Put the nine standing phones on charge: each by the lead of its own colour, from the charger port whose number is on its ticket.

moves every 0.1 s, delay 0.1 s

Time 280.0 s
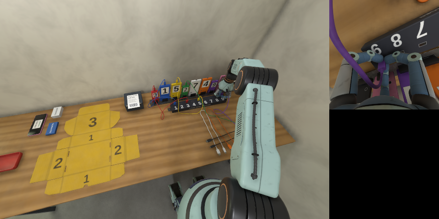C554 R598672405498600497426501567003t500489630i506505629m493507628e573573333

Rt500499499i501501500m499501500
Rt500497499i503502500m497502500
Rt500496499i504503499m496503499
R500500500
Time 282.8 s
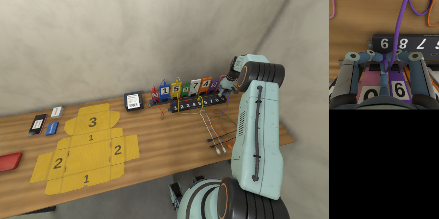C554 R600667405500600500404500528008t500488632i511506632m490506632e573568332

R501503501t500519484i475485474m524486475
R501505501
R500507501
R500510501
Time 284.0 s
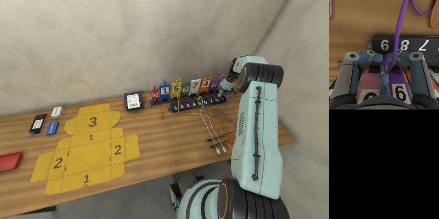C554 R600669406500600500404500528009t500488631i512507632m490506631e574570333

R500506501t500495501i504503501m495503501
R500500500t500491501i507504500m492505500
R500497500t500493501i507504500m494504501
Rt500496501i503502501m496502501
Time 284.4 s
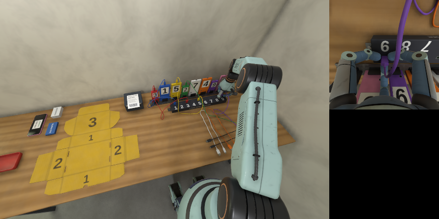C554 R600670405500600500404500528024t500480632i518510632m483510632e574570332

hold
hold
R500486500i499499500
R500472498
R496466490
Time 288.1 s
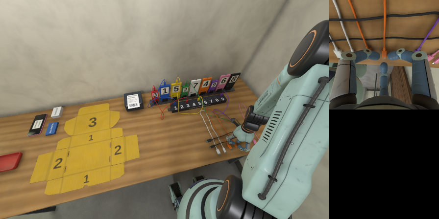C554 R600678316505598483598491481021t500481633i516509633m484509632e577534309

R500511500t500505500i496498500m504498501
R500506499
R501503499m503499502
R501503498t500499500i499500499m500500502
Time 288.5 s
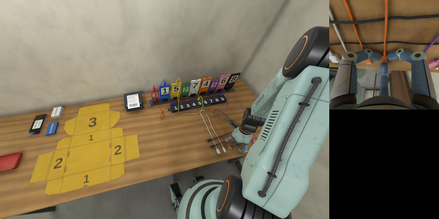C554 R600680315506598483598491481013t500485633i514508633m488507630e578536310

Rt500501499i497498498m499501502
Rt500503497i495497496m501500500
R500503499t500503498i495497497m500500501
Rt500503498i495497497m501500501
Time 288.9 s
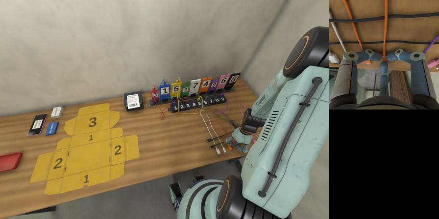C554 R600680315506598483598491481011t500486632i512507632m489506628e578536310

Ri495497497
hold
Rm499500503
R500500499
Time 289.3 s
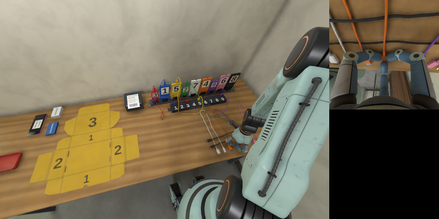C554 R601680315506598483598491481009t500486632i512507632m491505627e579536310

R500493499
R500485499
R500477500i497496498m499501501
R499469501500499500500t500502499i498496498
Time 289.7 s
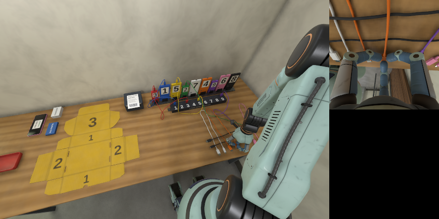C554 R600676315505598483598491481009t500486632i511508632m490505630e576531306

R499458503501497500500
R497450505501494501500i499497498
R492452513503484503500i498497498
R486461523506472504500i498496498
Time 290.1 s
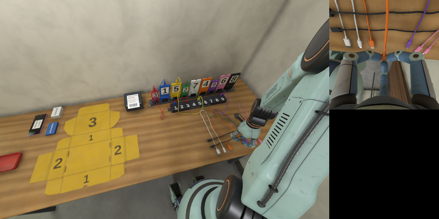C554 R599657316506599485599492488010t500486632i511507632m489506630e567518294

R482471530508465504500t500503499i497496498m501499499
R481479532509462504500t500503498
R482483532509461503500t500504498i496495497m502498499
R482484532510460501500m501499500
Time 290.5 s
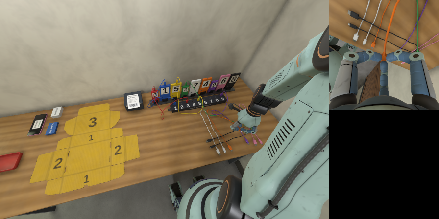C554 R591644331504600502588495546009t500486632i511507632m490505629e559513287

R481483532510461499500m501500500
R480483532510461498500
R481483532510461497500
R481484532510461496500m499500500
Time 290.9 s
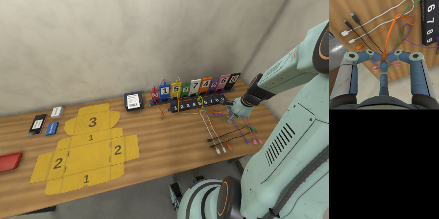C554 R583638344502599517554485583009t500486632i511507632m491505629e555511283

R482484532510462495500i497496498m499500501
R481483532511461493500
R481483532511462492500m499501501
R481483532511463491500t500503499
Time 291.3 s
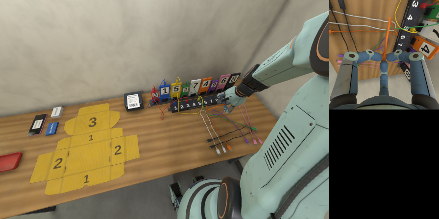C554 R575631358497595531499469595009t500486632i511507633m490505630e552511282

R481484532512464490500i498496498
R481484532512464488500t500502499i499496498m499501501
R481484532512465487500i499497498m498501501
R481483532513465486500t500501499
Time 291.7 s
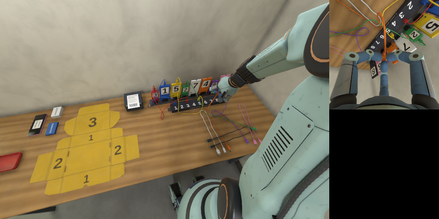C554 R566622374492589545440460569010t500486633i512507633m490506630e551511283

R481483532513466486500i499498499m498501502
R482484531513468485500t500502499i498497499m499500501
R485487526511474487500t500504498i496496497m502499499
R489490518508482490500
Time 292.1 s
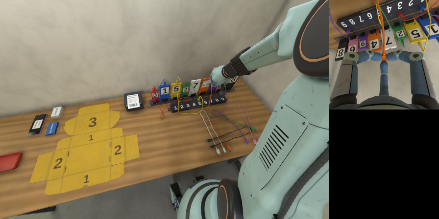C554 R558616387487582555410467527011t500486633i512507633m488506631e550512286

R494495510504491495500
Rt500502499i498497498m499501501
R500500500501499500500
Rm498501501
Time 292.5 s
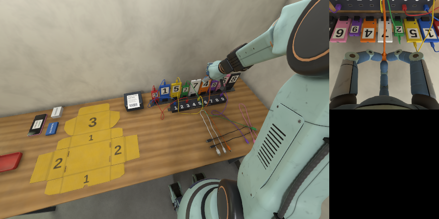C554 R556614390486581557406471519010t500486633i512507633m490506630e550513287

Rt500501499i499498499m498501501
hold
B502496500
Rt500502498i498498498 B504488500
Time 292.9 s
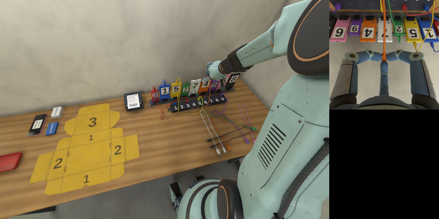C554 R556614390486581557406471518012t500486633i512507633m488507631e550513287

Rm501500500 B506479499
B508473499
Ri498497498 B509470499
B509471500
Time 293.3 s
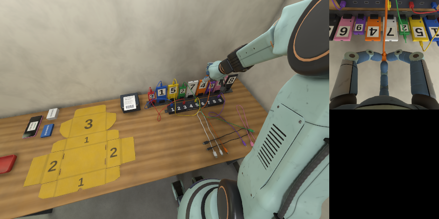C554 R556614390486581557406470518011t500486632i512507633m488507631e551513288

Ri497497498m500499500 B507476500
Rt500503498 B505483499
Ri497496497 B503492499
hold
